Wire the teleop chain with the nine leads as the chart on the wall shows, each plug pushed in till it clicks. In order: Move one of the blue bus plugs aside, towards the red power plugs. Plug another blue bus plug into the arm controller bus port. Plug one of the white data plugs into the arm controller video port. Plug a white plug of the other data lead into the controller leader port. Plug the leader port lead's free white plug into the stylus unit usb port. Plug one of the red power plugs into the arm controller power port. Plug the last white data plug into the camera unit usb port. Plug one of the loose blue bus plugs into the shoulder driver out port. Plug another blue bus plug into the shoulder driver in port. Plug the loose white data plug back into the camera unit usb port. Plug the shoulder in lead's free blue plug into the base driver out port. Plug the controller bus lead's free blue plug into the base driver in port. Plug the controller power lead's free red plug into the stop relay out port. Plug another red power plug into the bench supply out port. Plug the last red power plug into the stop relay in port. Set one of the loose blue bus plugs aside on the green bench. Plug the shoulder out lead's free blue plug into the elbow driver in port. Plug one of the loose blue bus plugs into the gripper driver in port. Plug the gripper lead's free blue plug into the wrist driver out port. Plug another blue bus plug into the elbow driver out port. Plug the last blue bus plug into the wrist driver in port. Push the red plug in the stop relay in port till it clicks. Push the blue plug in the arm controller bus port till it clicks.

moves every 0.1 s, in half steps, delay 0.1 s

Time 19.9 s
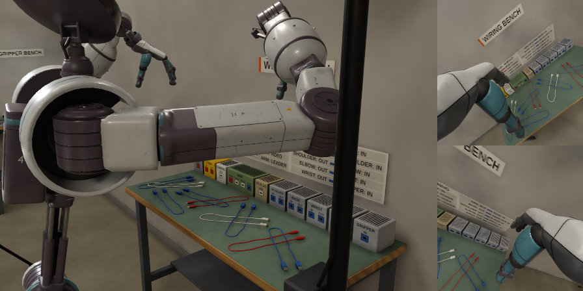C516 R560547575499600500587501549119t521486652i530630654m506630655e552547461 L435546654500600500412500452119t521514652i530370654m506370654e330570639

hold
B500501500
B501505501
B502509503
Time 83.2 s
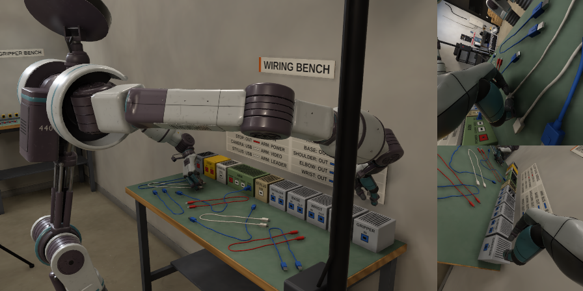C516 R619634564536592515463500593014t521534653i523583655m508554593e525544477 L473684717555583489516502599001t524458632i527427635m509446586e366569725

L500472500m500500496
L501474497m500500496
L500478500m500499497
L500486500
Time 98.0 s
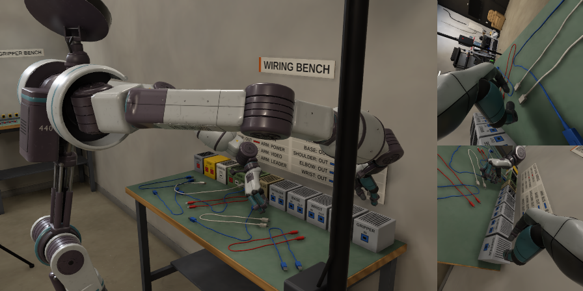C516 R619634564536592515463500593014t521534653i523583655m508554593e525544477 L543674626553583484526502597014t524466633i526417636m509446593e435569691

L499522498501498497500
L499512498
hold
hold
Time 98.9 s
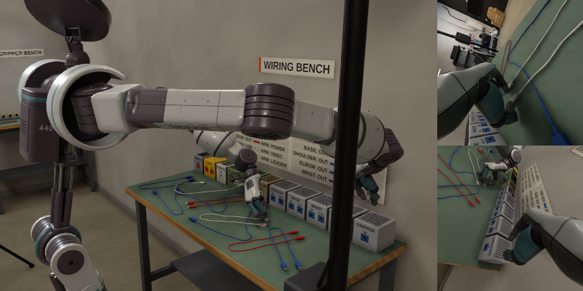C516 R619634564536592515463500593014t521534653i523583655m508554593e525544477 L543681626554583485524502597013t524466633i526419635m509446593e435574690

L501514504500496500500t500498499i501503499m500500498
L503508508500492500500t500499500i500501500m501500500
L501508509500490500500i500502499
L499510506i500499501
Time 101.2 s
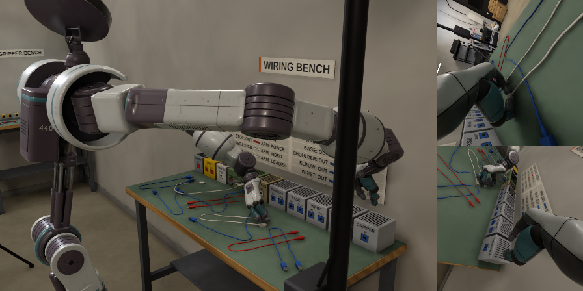C516 R619634564536592515463500593014t521534653i523583655m508554593e525544477 L544684627554583488519502598002t525458632i527427634m509446588e434576690

L500482500i501505498m500500496
L500476500
L500472500t500495499m500500496
L500472500
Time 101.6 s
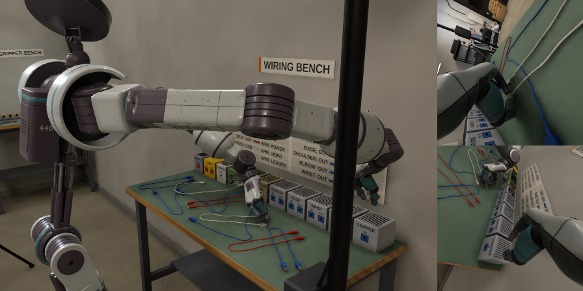C516 R619634564536592515463500593014t521534653i523583655m508554593e525544477 L543681627554583488518502598002t524458632i527427635m509446583e434574691

L500478500
L500486500i501506498m500499498
L501492502
hold
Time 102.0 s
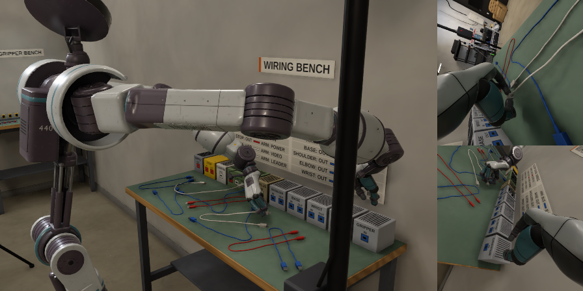C516 R619634564536592515463500593014t521534653i523583655m508554593e525544477 L543677627554583488519502598002t524458633i527427635m509446580e434570692

hold
L492486513
L481472530497498499500
L470464552497490499500t501495498i501506497m500499500
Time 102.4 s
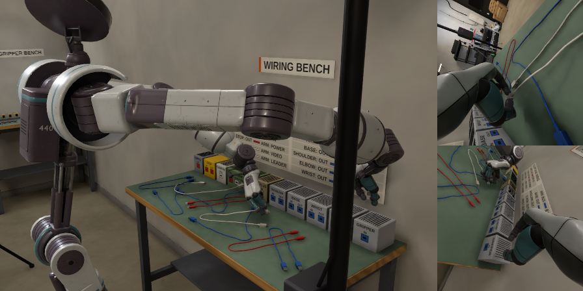C516 R619634564535592515463500593014t521534653i523583655m508554593e525544477 L543675629554583489518502598002t524458633i527427636m509445579e433569693

L458468562496482501500
L451466577496472501500
L445466586494464499500
L441468591494462499500
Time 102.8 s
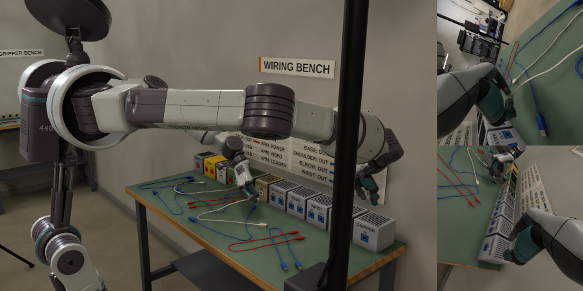C516 R619634564536592515463500593014t521534653i523583655m508554593e525544477 L534668643556583495503504600002t524458633i527427635m509444579e422562704

L439470592494462499500
L443474594493462497500t501494498i501507497
L441484595495464496500t501493497i501508496
L441494595496466498500t501494497i501507496
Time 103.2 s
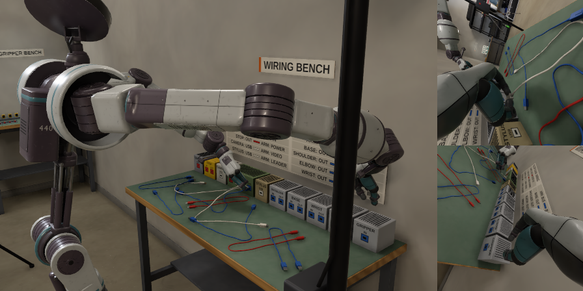C516 R619634564536592515463500593014t521534653i523583655m508554593e525544477 L522662662557582507476508597002t524458633i527427635m509444579e402555716

L442498597496468498500t501495498i501506497
L444508599496468498500t501493497i501507496
L445516597498470497500t501494498i501506497m500500499
L451518596497472495500t501495498i501505497
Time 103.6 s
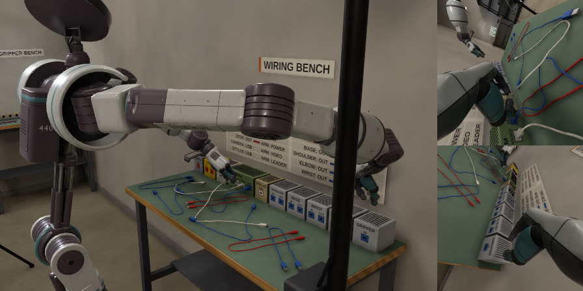C516 R619634564535592515463500593014t521534653i523583655m508554593e525544477 L510662683556581518454512588002t524458633i527427635m509444579e383555723

L462516593497474495500
L486518582498478497500
L513512566499484496500
L529510546i501506497
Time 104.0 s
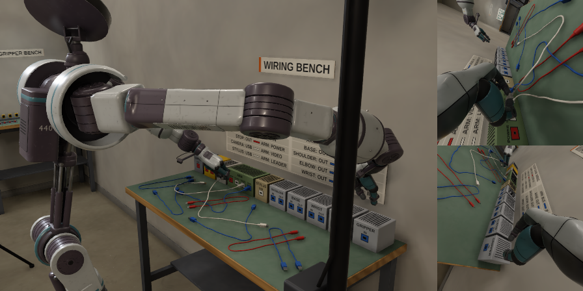C516 R619634564536592515463500593014t521534653i523583655m508554593e525544477 L504665701554580525441515579003t525459633i527427635m509444578e368561726

L527510530499496498500m500500501
L519502514t500493498i501507497
L505502504t500495498i501506497
hold
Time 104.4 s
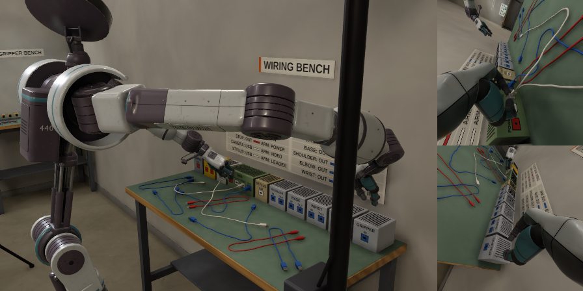C516 R619634564535592515463500593014t521534653i523583655m508554593e525544477 L508667706554580526439516577002t524458633i527427635m509444579e370565725

hold
hold
hold
hold
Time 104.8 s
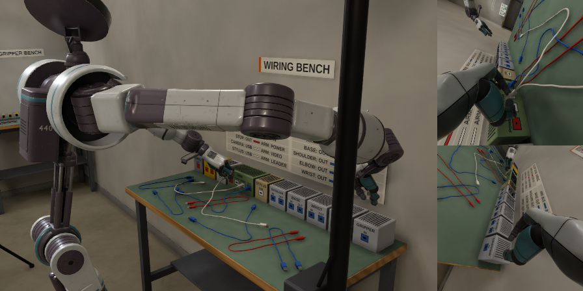C516 R619634564536592515463500593014t521534653i523583655m508554593e525544477 L508667706554580526439516577002t524458633i527427635m509444579e370565725

L506506501502494503500
L507514503502488506500
L511520502501482509500
L512526504501478512500
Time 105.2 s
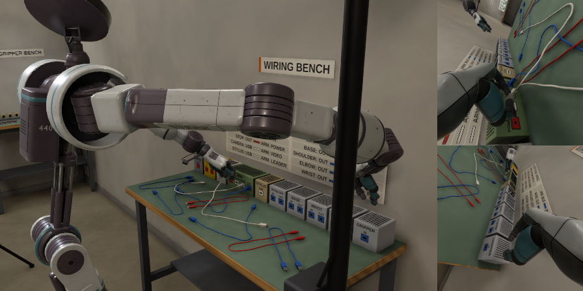C516 R619634564536592515463500593014t521534653i523583655m508554593e525544477 L509668707551581530434514574002t524458633i527427635m509444579e373563725

L517522503501478512500
L514520507500482510500t501494498i502507496
L511516509500488507500t501492497i502509495
L511512509t500493498i501508496
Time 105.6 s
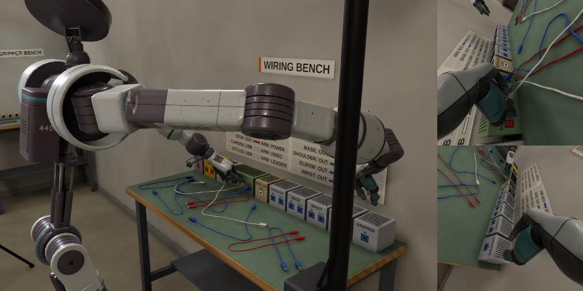C516 R619634564535592515463500593014t521534653i523583655m508554593e525544477 L512673708540584536424510564002t524458633i527427635m509444579e383557723

L509506506501498502500t500496498i500506497m500500499
hold
hold
Lt501495499
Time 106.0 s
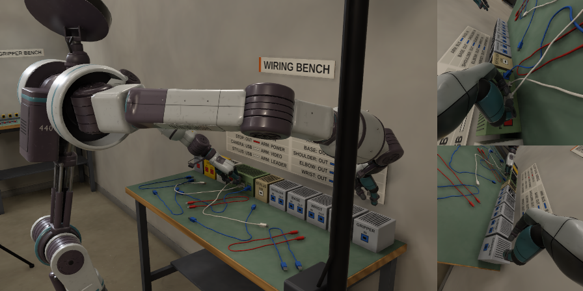C516 R619634564536592515463500593014t521534653i523583655m508554593e525544477 L513674710539585537423508563003t524459633i527427635m509444578e387557722

L499500498500502500500m500500501
L501502497498516497500t501491497i502510495
L500502500496528493500t501490496
L499504506497522495500t501489495i502512494
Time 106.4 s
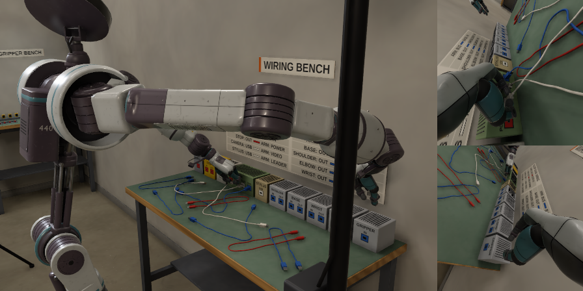C516 R619634564535592515463500593014t521534653i523583655m508554593e525544477 L513674709542584533427510568002t524458633i527427635m509444579e386558722

L503500508t502486494i503514492
L508498504i503513493m500500499
Lt501490496i502511494
L504504502t501488495i502513493
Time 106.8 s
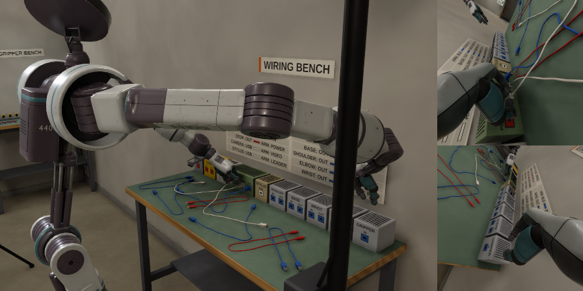C516 R619634564536592515463500593014t521534653i523583655m508554593e525544477 L514674710546584529432511573002t525458633i528427635m509444578e382563723

L505506504t501485494i502515492
L503506505t502483492i503517490
Lt502481491i503519489
L503502505500502500500t503479489i504521487
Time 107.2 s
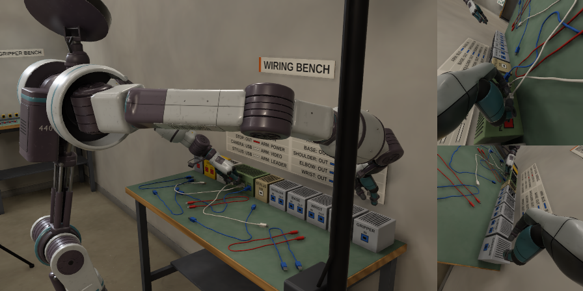C516 R619634564536592515463500593014t521534653i523583655m508554593e525544477 L514675709546584529432512573002t525458633i527427635m509444578e383564723

L506502506500504500500t503478488i505522486
L507500507500504500500
L508500509500504500500
L510500510500504500500
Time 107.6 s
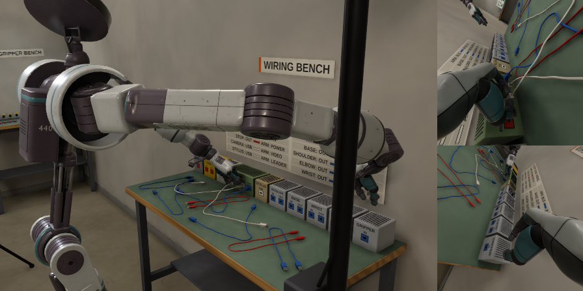C516 R619634564536592515463500593014t521534653i523583655m508554593e525544477 L514675709547584528434512575002t525458633i527427635m509444578e383565722

L512500511500506500500
L513500513502506499500
L516502513502504499500
L517502515500502500500t501477488i505521487
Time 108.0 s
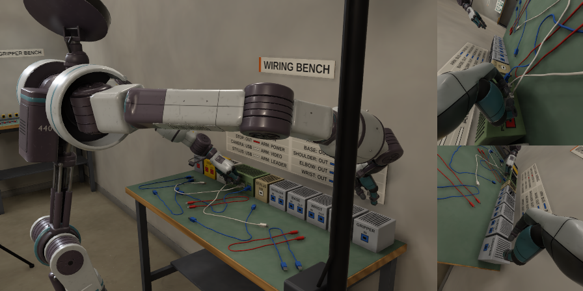C516 R619634564536592515463500593014t521534653i523583655m508554593e525544477 L515675710548584526438511577002t527458633i527427635m509444578e383566722

L521502517500502500500
L521504517
L518508512
L516508513
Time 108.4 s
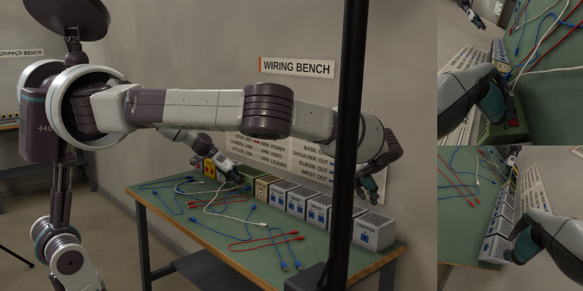C516 R619634564536592515463500593014t521534653i523583655m508554593e525544477 L516674711549583526439511579002t526459633i527428635m509444578e384566722

hold
hold
hold
hold
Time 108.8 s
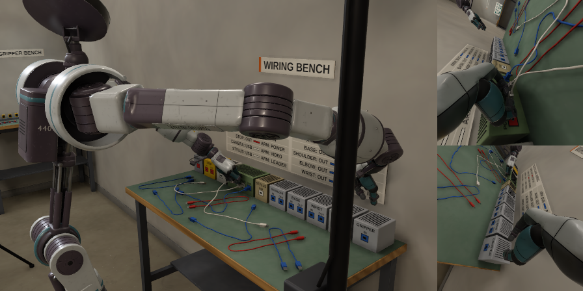C516 R618634563536592515463500593014t521534653i523583655m508554593e525544477 L516674711549583526440511579002t526459633i527428635m509444578e383567722

hold
hold
hold
L514508510501498497500
L513508508506498491500
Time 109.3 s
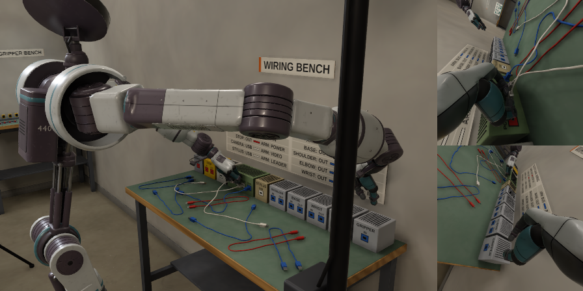C516 R618634563536592515463500593014t521534653i523583655m508554593e525544477 L516674711549583526440511579002t526459633i527428635m509444578e383567722

L510508508508498487500
L509506506510500486500
L509506506510500486500
L507506507512500485500
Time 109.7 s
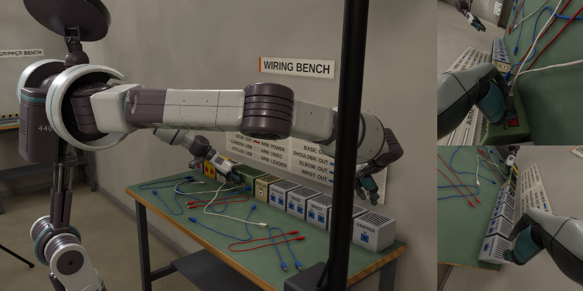C516 R619634564536592515463500593014t521534653i523583655m508554593e525544477 L516675711555578530440512580002t526458633i527427635m509444578e378573722

L508506504510502483500
L506506506510502483500
L507504507507500488500
hold
